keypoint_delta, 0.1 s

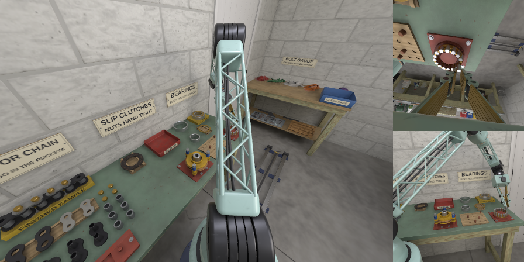R 306 570 879, 48 77 -42, 65 1 76, 13. Base. Camera 670, 0 61 79, 100 0 0

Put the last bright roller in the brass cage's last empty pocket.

R501500502506501505500500499 B500500500
